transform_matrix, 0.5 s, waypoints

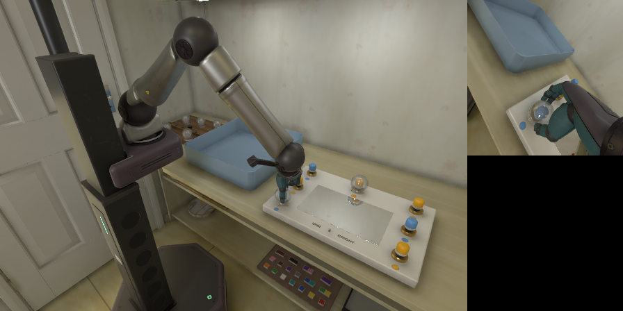R 283 -415 73, 0 0 -100, 88 47 0, 47, tips 15 15 124, 24 77 125, 6 77 125, -10 43 56, -22 42 51. Base. Camera -306 -753 606, 63 60 -49, 66 -75 -5
matrix: -0.473 0.881 -0.002 0.283 0.881 0.473 -0.003 -0.415 -0.002 -0.003 -1.000 0.073; gripper: 0.047; thumb: 0.015 0.015 0.124; index: 0.024 0.077 0.125; middle: 0.006 0.077 0.125; ring: -0.010 0.043 0.056; little: -0.022 0.042 0.051
base: 0.000 0.000 0.000

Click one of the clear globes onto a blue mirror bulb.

matrix: -0.466 0.885 0.004 0.283 0.885 0.466 -0.001 -0.415 -0.003 0.004 -1.000 0.078; gripper: 0.052; thumb: 0.015 0.012 0.124; index: 0.024 0.081 0.125; middle: 0.006 0.081 0.125; ring: -0.010 0.044 0.055; little: -0.021 0.041 0.051
